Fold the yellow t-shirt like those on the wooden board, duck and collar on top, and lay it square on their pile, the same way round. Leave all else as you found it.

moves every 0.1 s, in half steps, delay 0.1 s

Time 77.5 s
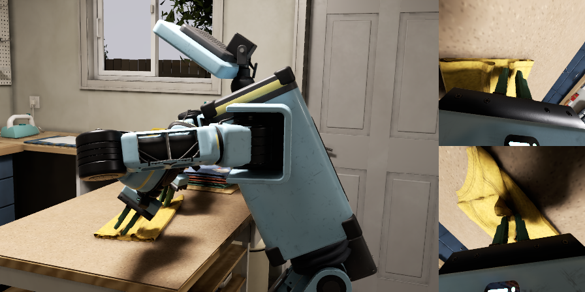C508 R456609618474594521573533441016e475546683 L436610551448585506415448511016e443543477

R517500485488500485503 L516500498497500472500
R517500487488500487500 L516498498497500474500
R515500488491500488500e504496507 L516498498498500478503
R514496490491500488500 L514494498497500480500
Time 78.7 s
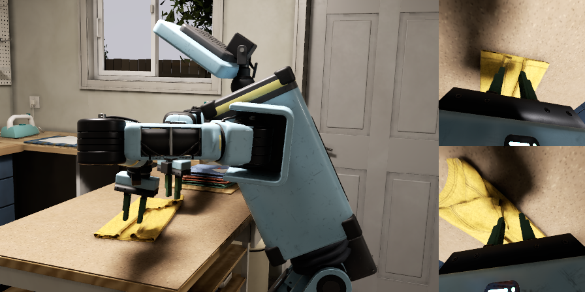C508 R464600612498600502578503437034e478544687 L445602550489599502401489512034e444535474

R491456506497500497504 L505462486499500488504
R492456508 L504462484499500490500
R492458508 L504466484497500490500
R493468504 L503472487498500492500
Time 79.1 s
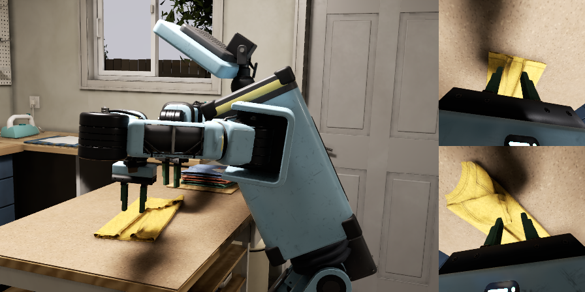C508 R463590614500600500578500437038e479539689 L446594547497600501401497512038e446532470

R495480503499500498500 L502482491
R497490503
R498496501500500500503
R500500500 L500500500
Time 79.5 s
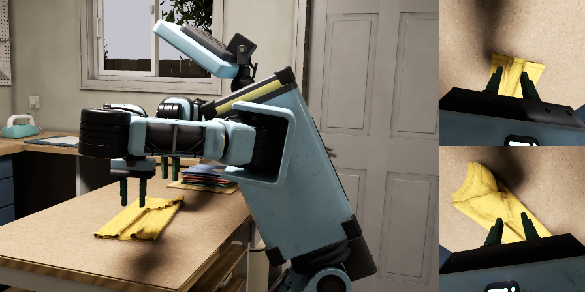C508 R462586615500600500578500437038e480537689 L446590545500600500401500512038e447530468

hold
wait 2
B498502500
B493509500
B488517500
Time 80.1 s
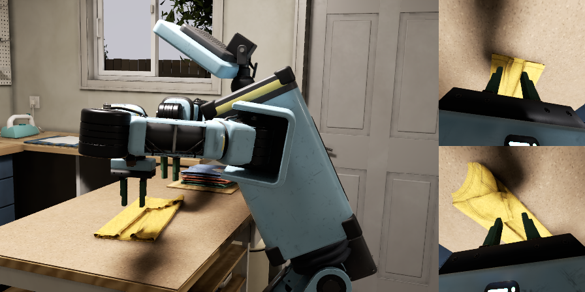C508 R462586614500600500578500437041e480537689 L446590545500600500401500512038e447530468

B483524500
B481526500
B482525499
B486519499
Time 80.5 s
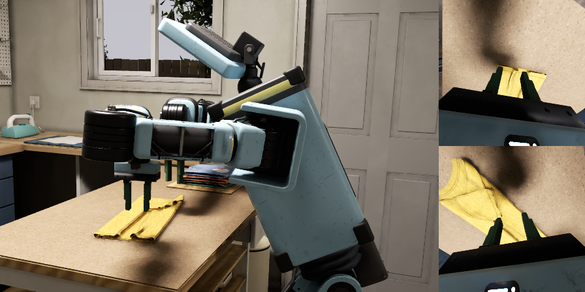C508 R467586604500600500578500437041e485537678 L452590535500600500401500512038e453530458

B492511500
hold
hold
hold
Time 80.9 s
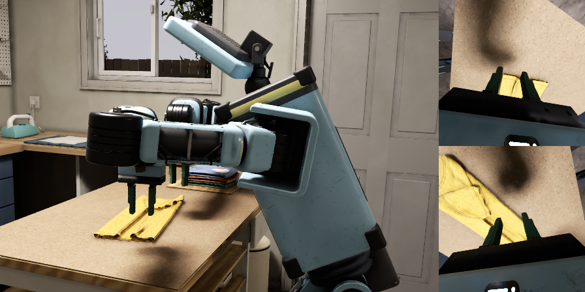C508 R470586597500600500578500437041e489537672 L455590528500600500401500512038e456530451

hold
hold
hold
hold
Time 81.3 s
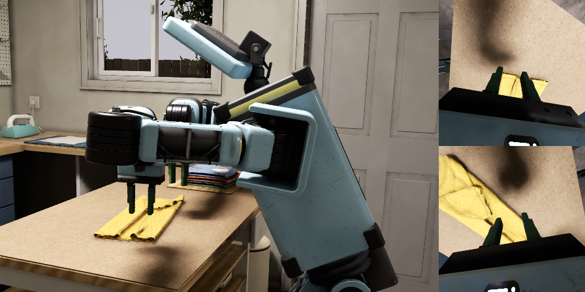C508 R470586598500600500578500437041e488537673 L455590529500600500401500513038e455530452

R498500499500498500500 L500500500500498500500
R495500495500494500500 L500500500500496500500
R492500492500490500500 L501502502500492500500
R487502489499488498500 L501502504502490499500
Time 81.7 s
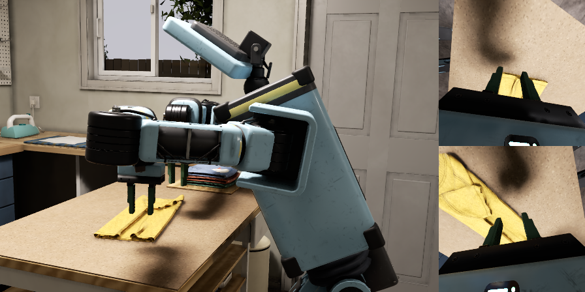C508 R469586598500600500579500438041e488537672 L455590529500600500401500511038e456530452

R482502486499484498500 L501502504502486499500
R479502483499478498503 L501502504502482499503
R478502479499474498500 L502504506502480499500
R474504478499472498500 L502504506502478499500
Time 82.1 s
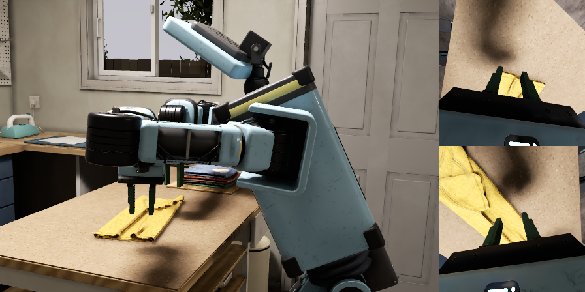C508 R466587595501600500586499449043e485537669 L455591530500600501400500500041e455530452

R471504477498470499500 L502504506502476499500
R471504475498468499500 L502504508504472499500
R468504473499466498500 L502506508504470499500
R468504471499466498503 L500506508504470499503
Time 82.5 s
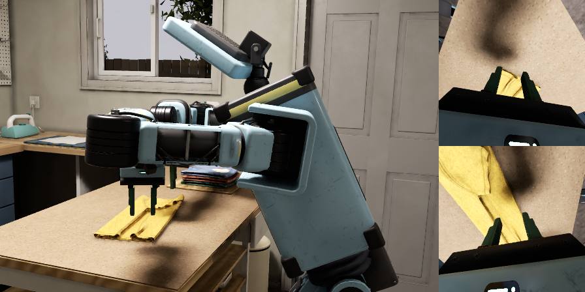C508 R460587590503600499595497470044e481538663 L455592531500600503402501481041e455531453

R468506471499464498500 L500506508504468499500
R468506471499464498500 L503506510504466499503e499498502
R468504471499464498500 L503506510504466499500e499496502
R468504473498464499500 L503506510502466499500
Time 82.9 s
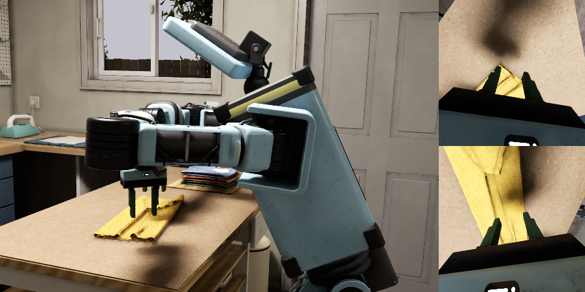C508 R452589583505600500600495497047e476540655 L456593533500600506409502458045e455532453

R471506475498466499500e486496469 L503506510504464499500
R473506474499466498503 L503506510504464499503
R473504474499468498500 L501506510504464499500
R476506477499470498500 L501508510504466499500
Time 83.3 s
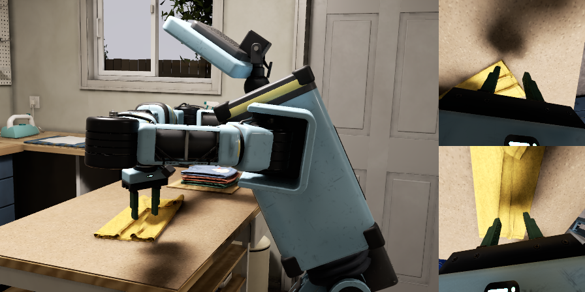C508 R446590577507600501597493524049e472539647 L456594535498600508424504435048e454532454

R478506479498470499500 L501508510504466499500
R480508478498470499500 L503508510504466499500
R480508478499468498500 L503508510504466499500
R478508479499466498500 L503508510504468499504
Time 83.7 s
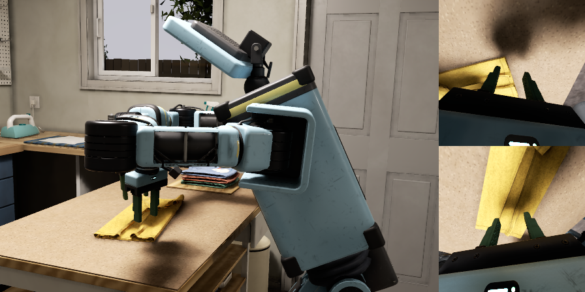C508 R441591572509600502589491546050e469540640 L456596538497599510444506417048e453534456

R478510481499466498500 L501508510502470499500
R478512481499466498503 L501508510502472499500
R478512479498464499500 L502508508502474499500e496500507
R478512479498464499500e494500469 L502508508504476499500e496500509
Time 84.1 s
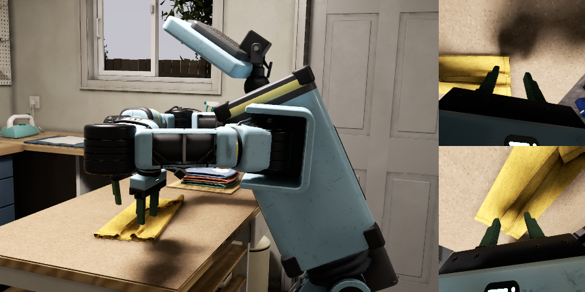C508 R436593568510599504573490567053e467541633 L457598540495599510465508407052e452536457

R478512481499464498500e493498465 L500508508502480499500
R478512479499464498500e495500464 L500508508502482499500
R480516480499466498500 L502510506502486499500
R480514480498468499500 L502508506502488501500
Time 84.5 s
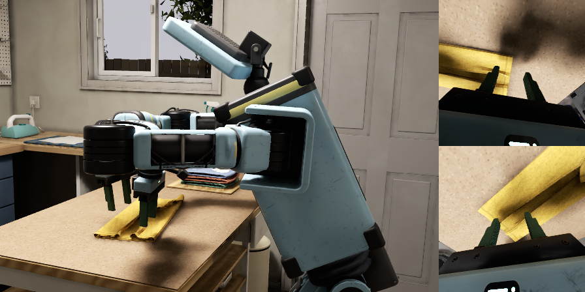C508 R431596563510599506552489585053e466542625 L457600542494599511481510402052e452537459

R482514480498470499500 L502510506500492500500
R483514482499472498500 L502510506500496500500
R485514481499474498500 L499510504
R487516481500476500500 L499510504
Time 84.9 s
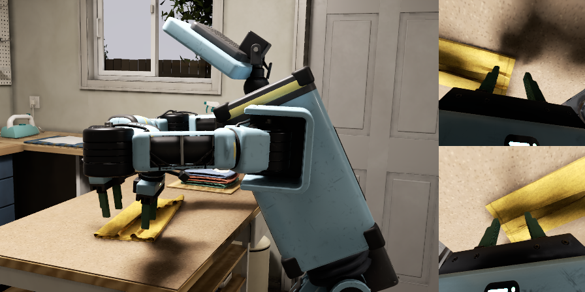C508 R427599559511599508530489595053e465543618 L457602543493599511487510401052e451538461

R489516482500480500500 L497512505
R490516484498484501500 L498512507
R492514486498490501500 L498514507
R494514485500494500500 L495516505
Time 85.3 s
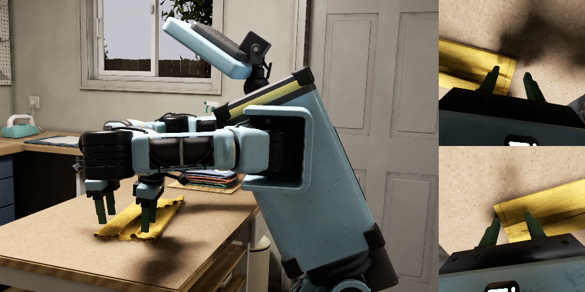C508 R424603555510599509515489598053e465545611 L457604544493599511487510401052e451540462

R498516484 L495514505
R502518483 L495514505
R503518487 L495512503
R505516486 L497510503
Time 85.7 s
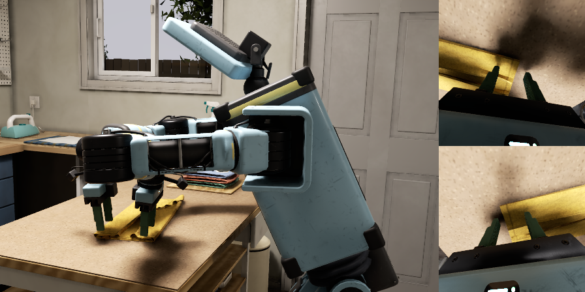C508 R424606552510599510512489599053e466547607 L456608545493599511487510401052e450542463

R505514488 L499506502
R502510493 L499504502
R501504498 L498502501
hold
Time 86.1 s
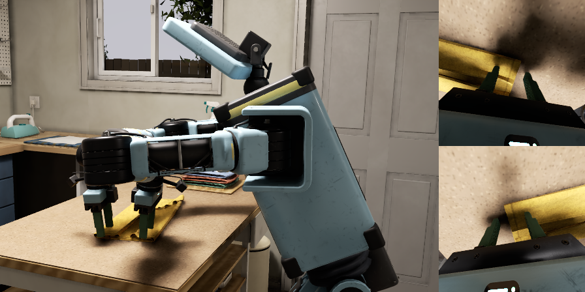C508 R424609550510599509512489599053e466549605 L455609546493599511487510401052e450543464

hold
R500500500
hold
R500502500 L500502500
R500504500 L500504500
R499506502 L500508500
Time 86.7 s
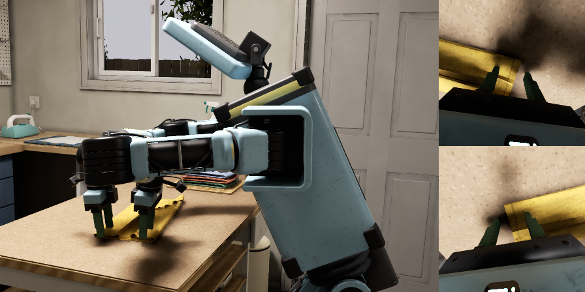C508 R425610550510599509512489599053e466549605 L455610546493599511487510401052e450543464

R499508502 L499510498
R499510504 L499512498
R499510504 L499512498
R499510502 L499512498
